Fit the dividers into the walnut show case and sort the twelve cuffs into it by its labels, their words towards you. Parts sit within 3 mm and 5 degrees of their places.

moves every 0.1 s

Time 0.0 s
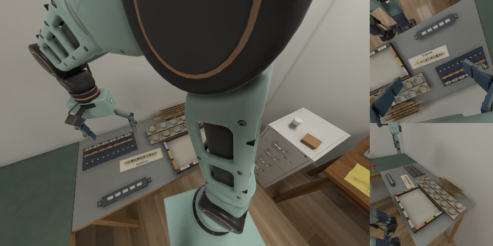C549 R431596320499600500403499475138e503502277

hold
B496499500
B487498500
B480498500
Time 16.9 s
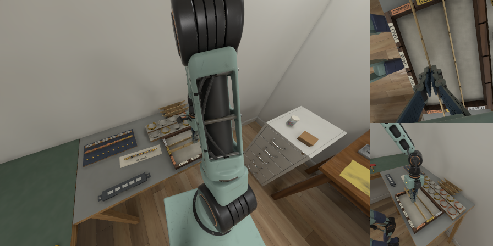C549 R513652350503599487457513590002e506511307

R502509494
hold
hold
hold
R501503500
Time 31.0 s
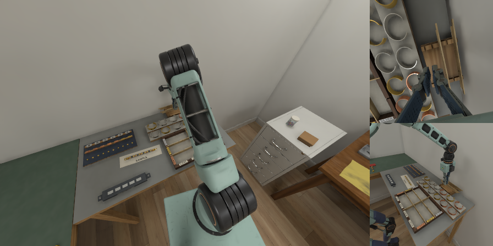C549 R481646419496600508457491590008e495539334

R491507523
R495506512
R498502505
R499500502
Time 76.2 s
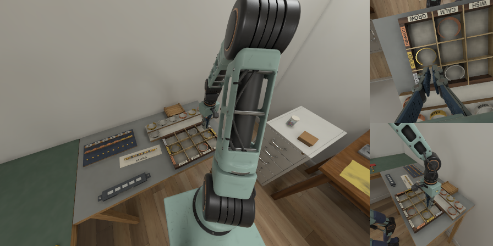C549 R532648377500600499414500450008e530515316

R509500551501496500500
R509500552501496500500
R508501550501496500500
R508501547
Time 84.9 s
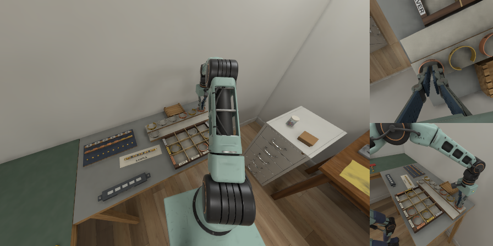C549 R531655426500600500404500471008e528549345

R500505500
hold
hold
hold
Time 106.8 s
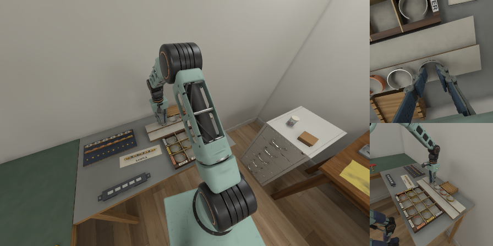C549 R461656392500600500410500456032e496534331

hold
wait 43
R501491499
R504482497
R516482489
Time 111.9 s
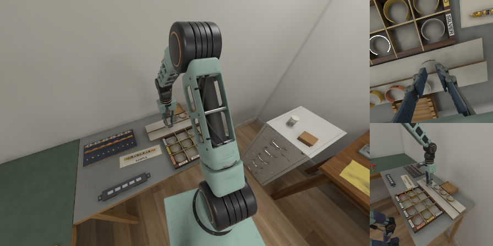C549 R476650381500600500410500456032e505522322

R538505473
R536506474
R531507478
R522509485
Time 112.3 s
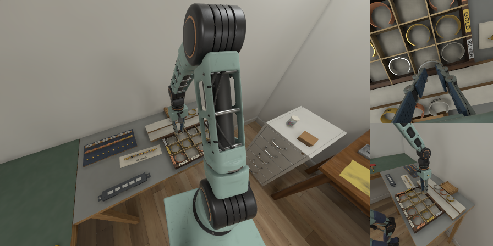C549 R489652371500600500410500456032e512516317

R513509491
R506506496499500499500
hold
R500500500
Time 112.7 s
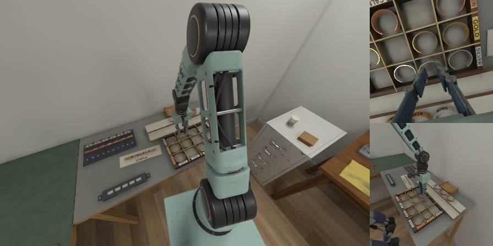C549 R495655368501600500410500456032e513516317

hold
hold
hold
R499507500
R499514500499500500500
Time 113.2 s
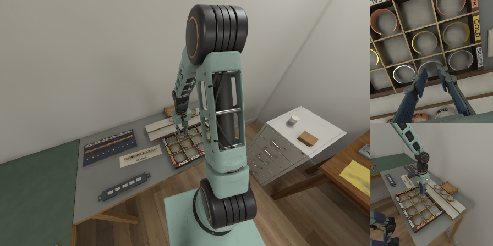C549 R494656368501600500410501456032e512517318

R499515500
R500513500
R500510499
R500507500
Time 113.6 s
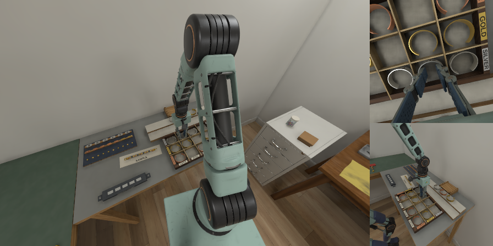C549 R494662368501600499410500456032e511520322

hold
hold
hold
R500500500500500500490
R500500500500500500490
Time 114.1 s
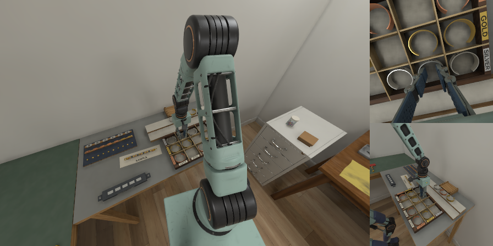C549 R494663368501600499410500456026e511520322

R500500500500500500490
R500500500500500500486
hold
hold
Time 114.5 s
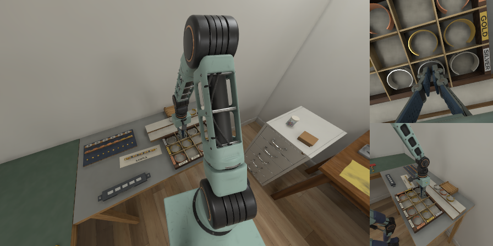C549 R494663368501600499410500456008e511520322

hold
hold
R500495500
R500486500
R498475504500499500500
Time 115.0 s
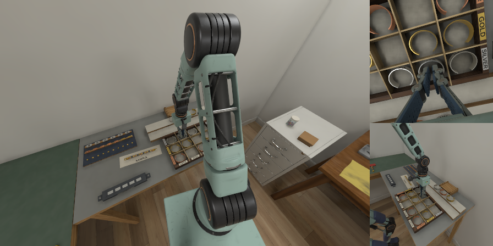C549 R494660367501600499410500456008e511519320

R495466511500497501500
R490467521500495501500
R485475532500494500500
R480485540501493500500
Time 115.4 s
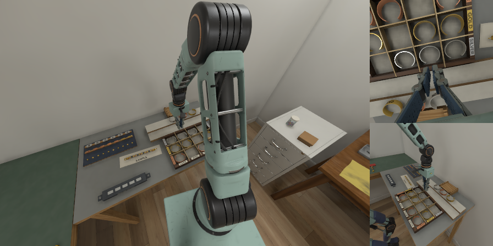C548 R490647377500600499413500451008e513516318

R478494543501493500500
R479499542500495500500
R481502539500497500500
R485503532
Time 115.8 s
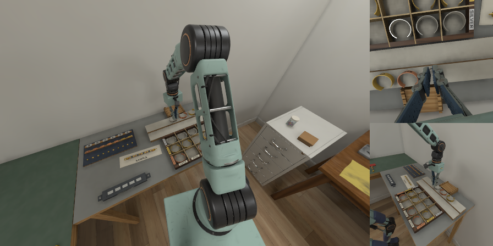C549 R481645395500600499417500444008e509526328

R490504522
R494503513
R497502505
hold
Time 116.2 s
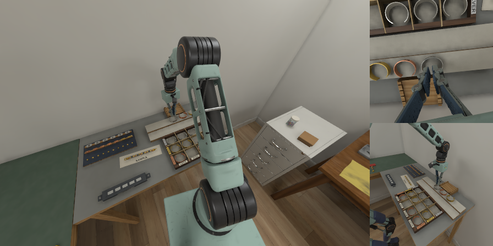C549 R478647401500600499417500444008e507531332

hold
hold
R500507499
R499515499501500500500
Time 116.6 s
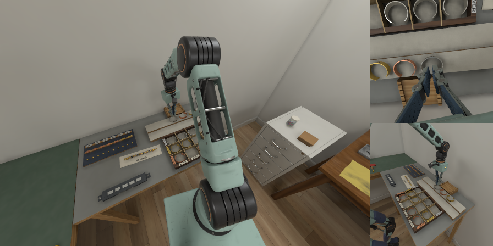C549 R478648401500600500417500444008e507531332

R499519499
R500516499
R500513500
R500509500500500500528
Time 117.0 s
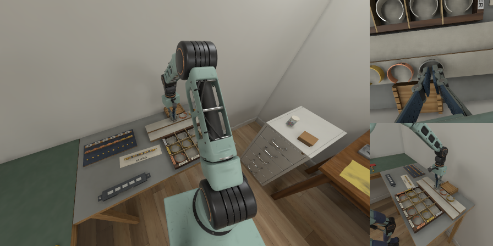C549 R478655401500600500417500444008e506534334

hold
hold
hold
hold
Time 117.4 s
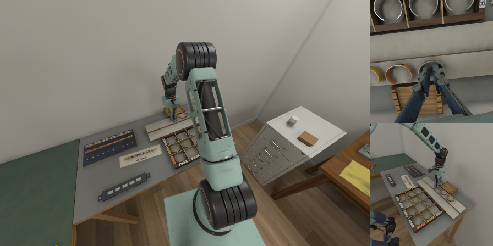C549 R478656401500600500417500444015e506535335

hold
hold
hold
hold
hold
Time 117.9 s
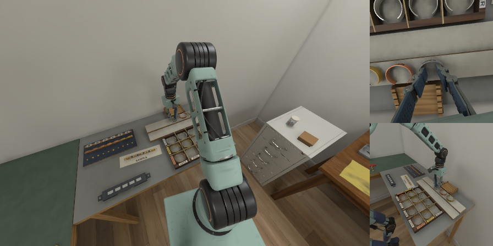C549 R478656401500600500417500444034e506535335

R502491500
R506482498
R519482494500501500500
R533489489500503500500
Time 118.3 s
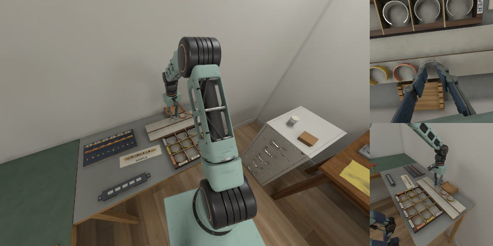C549 R480651400500600501417501444034e508530332

R542496487500504500500
R546500485500505500500
R546503485499505500500
R546504485499505500500
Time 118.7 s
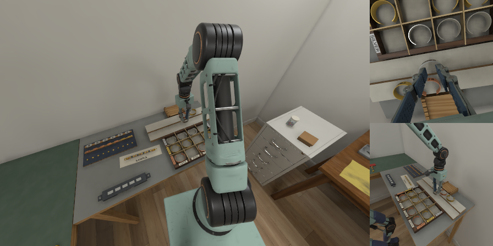C549 R501650393500600501413500450034e517524327

R547504486499505500500
R546504486500504500500
R542506486500504500500
R536506488500503500500
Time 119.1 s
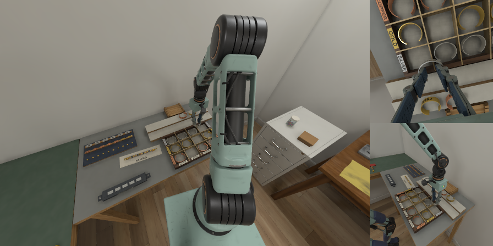C549 R521652387500600501410500456034e526521323

R526508492
R515509496
R507506498
R502502499
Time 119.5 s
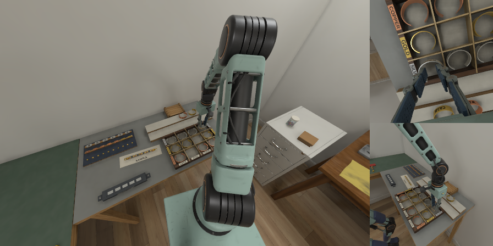C549 R529655384500600501410500457034e530521323

hold
hold
hold
R501507501499501499500
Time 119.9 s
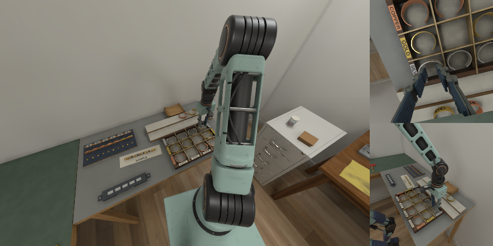C549 R529655384500600501410500457034e530521324

R501513501
R500515501
R500513500
R500509500
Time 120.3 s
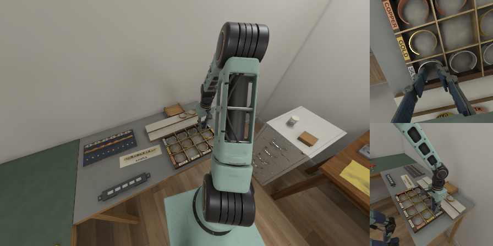C549 R529660384501600499409500458034e530524327

R500507500
hold
R500501500
hold
hold
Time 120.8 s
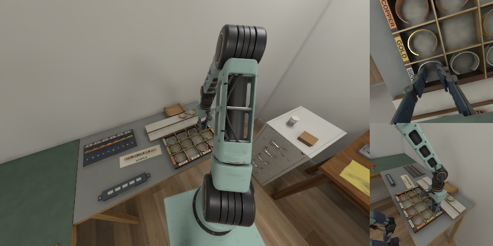C549 R529663384501600500409501458034e530525328

R500500500500500500490
R500500500500500500490
R500500500500500500490
R500500500500500500483
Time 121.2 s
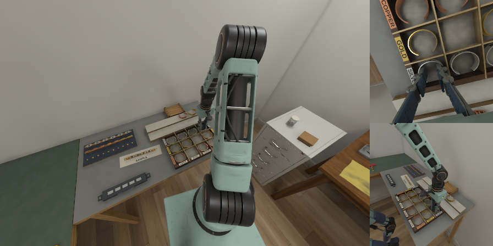C549 R529663384501600500409501458024e530525328

hold
hold
hold
hold
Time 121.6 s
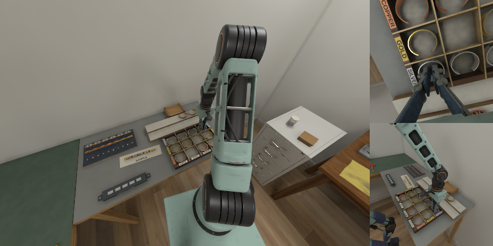C549 R529663384501600500409501458007e530525328

R500495500
R500486501
R498475504500498500500
R495467510500495500500
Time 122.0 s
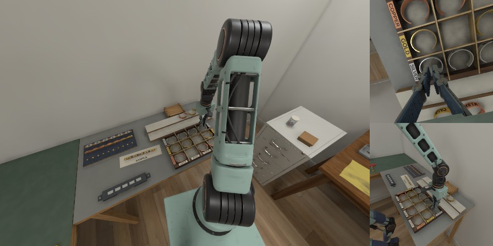C549 R529655386501600500410501456007e529522325

R490467521500492500500
R485476532500490500500
R481486540500489500500
R480494543499488500500
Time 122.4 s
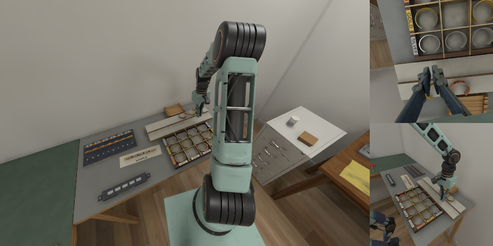C549 R522645400501600500418501443007e528524327

R481499542500491500500
R482502539501496501500
R485503531
R490504522
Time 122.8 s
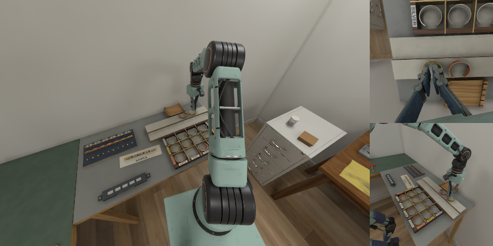C549 R515646416500600499422500438007e525535337

R495504513
hold
R499500501
hold
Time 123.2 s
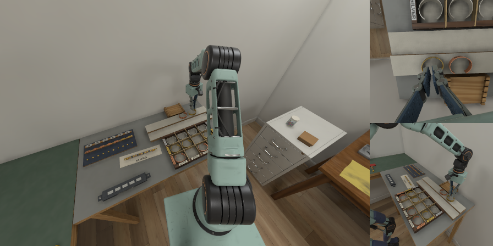C549 R514647418500600500422500438007e524538339

hold
hold
R500508500500499500500
R499516499
R499519499
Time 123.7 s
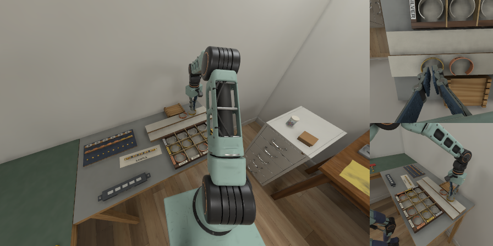C549 R514649418500600500422500437007e524540340

R499516500
R500512500
R500509500500500499528
hold
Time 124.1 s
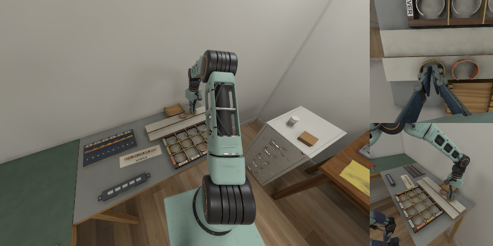C549 R514656418501600500422500437008e523542342

R500501500500500500500
hold
hold
hold
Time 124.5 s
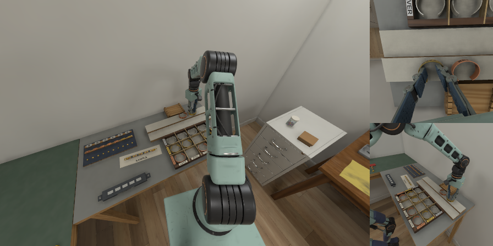C549 R514656418501600500422500437033e524543342

hold
hold
R500490498
R500481493
R502482478500502500500
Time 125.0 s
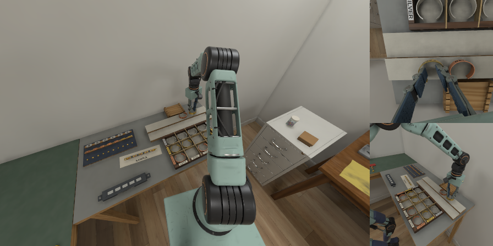C549 R514651415501600500422501437033e524539340

R505489463500504500500
R506496454500506500500
R506501449499507500500
R505503449499507500500
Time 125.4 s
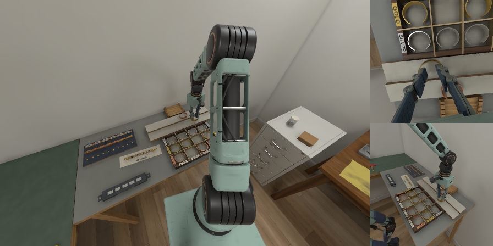C549 R516650395501600500417501445033e524525329

R505504449499507500500
R506504448499507500500
R506504450499507500500
R505505454499506500500
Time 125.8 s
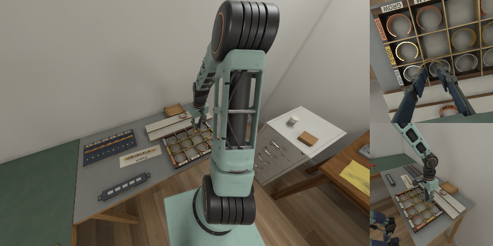C549 R518652373500600501411501454033e524515317

R504506459498505500500
R503508471
R502509482
R501507492
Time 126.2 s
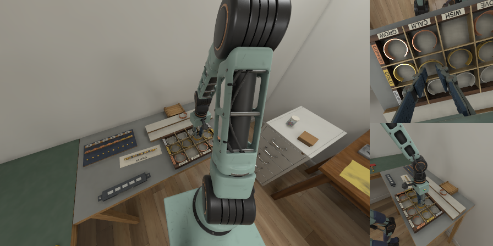C549 R519655361500600499410500457033e524512313

hold
R500500500
hold
hold
R500506500500500499500
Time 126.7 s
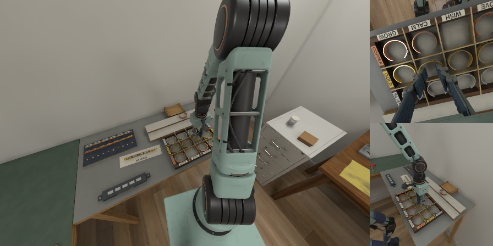C549 R519656361500600499410500457033e524513313

R500513500
R499515500
R500512500
R501509499
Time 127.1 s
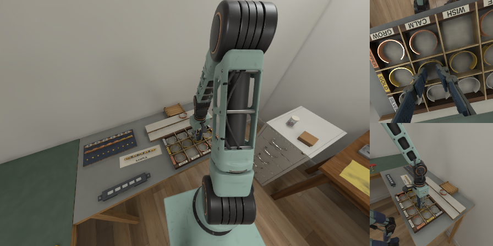C549 R519661361501600499410501457033e523516317

R500507499
R500504500
hold
hold
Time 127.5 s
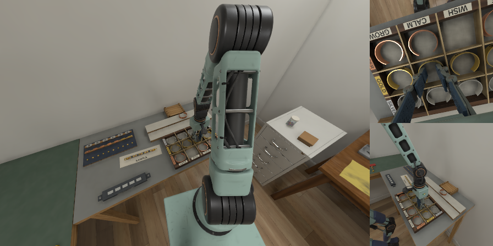C549 R519663361501600499410501457033e523517319

R500500500500500500490
R500500500500500500490
R500500500500500500490
R500500500500500500482
